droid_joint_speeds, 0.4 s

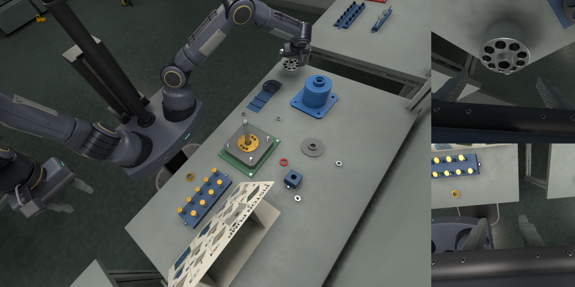R joints 2 -12 2 97 -20 95 -1, 302 -318 1203, 0 0 -100, 0 -100 0, 50. L joints 36 43 -27 71 -32 50 -82, 309 710 897, -33 40 -86, -77 -64 0, 110. Torso joints 539. Base. Camera 733 -143 1649, -46 27 -84, 74 65 -19

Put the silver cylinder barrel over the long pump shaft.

[0.00, 0.00, 0.00, 0.00, 0.00, 0.00, 0.00, 0.54, 0.05, 0.15, 0.00, -0.02, 0.00, -0.12, 0.07, 0.00, 0.000, 0.000, 0.000, 0.000]
